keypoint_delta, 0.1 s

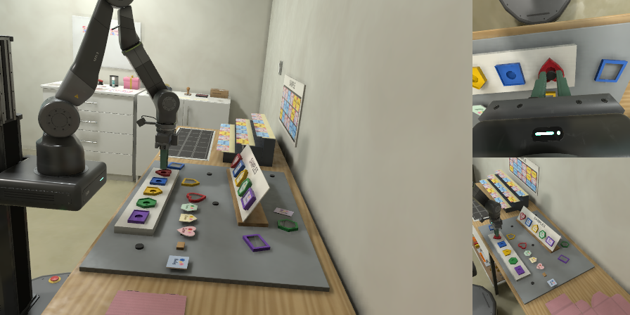R -216 421 1223, 0 100 0, 0 0 100, 19. Base. Camera 487, 3 29 96, 99 -10 0

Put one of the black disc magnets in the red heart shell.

R500504499500501506500501497 B500500500
